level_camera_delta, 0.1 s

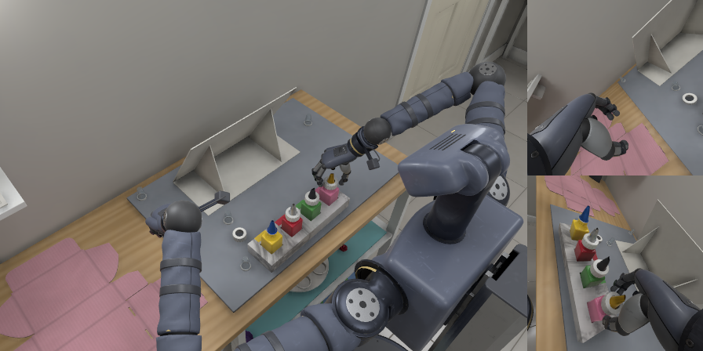R 210 996 883, 1 100 0, -100 1 4, 46, tips 15 16 124, 24 77 126, 6 77 125, -10 40 65, -21 39 60. L -201 871 597, 0 100 1, 59 1 -80, 48, tips 15 -15 125, 24 -78 126, 6 -78 125, -10 -41 66, -21 -39 59. Base. Camera 1985, 0 74 67, 100 -1 0

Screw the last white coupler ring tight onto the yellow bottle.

R499499501500472500501t500500500m500501500r500500501l500500500 L500500500500500500499t500500500i500500500m500499500r500500500l500500500
